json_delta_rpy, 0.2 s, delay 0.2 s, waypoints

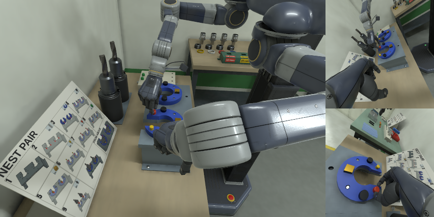R 427 169 175, -1 -2 -100, 34 94 -2, 10, tips 15 28 124, 16 61 125, 6 45 62, -10 43 56, -22 41 51. L 343 478 291, 0 0 -100, -34 94 0, 34, tips 15 -13 124, 15 -80 125, 6 -44 74, -10 -40 66, -21 -39 59. Base. Camera 379 738 656, 1 -77 -64, -100 -5 3

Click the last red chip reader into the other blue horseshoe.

{"right": {"position": {"x": 0.5, "y": -0.8, "z": -1.5}, "rotation": {"roll": -0.2, "pitch": 0.1, "yaw": 0.0}, "grip": 0.30, "thumb": {"thumb_x": 0.1, "thumb_y": -11.1, "thumb_z": 1.0}, "index": {"index_x": -1.0, "index_y": 16.0, "index_z": 0.0}, "middle": {"middle_x": 0.0, "middle_y": -1.0, "middle_z": 7.3}, "ring": {"ring_x": 0.1, "ring_y": -3.7, "ring_z": 6.8}, "little": {"little_x": 1.0, "little_y": -2.0, "little_z": 5.0}}, "left": {"position": {"x": 1.4, "y": -0.3, "z": -0.8}, "rotation": {"roll": 0.2, "pitch": 0.3, "yaw": -0.3}, "thumb": {"thumb_x": 0.1, "thumb_y": -0.1, "thumb_z": 0.0}, "index": {"index_x": 0.0, "index_y": -0.1, "index_z": 0.0}, "middle": {"middle_x": 0.0, "middle_y": -0.1, "middle_z": -0.7}, "ring": {"ring_x": -0.1, "ring_y": -0.1, "ring_z": -0.6}, "little": {"little_x": 0.3, "little_y": -0.1, "little_z": -0.8}}}
